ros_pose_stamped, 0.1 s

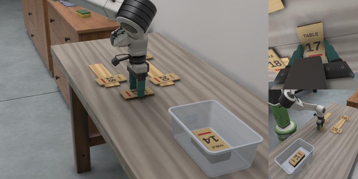R 675 -20 822, 0 0 -100, 0 -100 0, 66. Base. Camera 112 -1283 1498, 36 82 -44, 92 -40 0
pose: {position: {x: 0.6749, y: -0.0202, z: 0.8216}, orientation: {x: 1.000, y: -0.001, z: -0.001, w: 0.002}}
gripper: {position: 0.0656}
base: {forward: 0.0000, left: 0.0000, turn_left: 0.000}

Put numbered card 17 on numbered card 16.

pose: {position: {x: 0.6750, y: -0.0202, z: 0.8192}, orientation: {x: 1.000, y: -0.002, z: -0.001, w: 0.003}}
gripper: {position: 0.0756}
base: {forward: 0.0000, left: -0.0001, turn_left: 0.000}
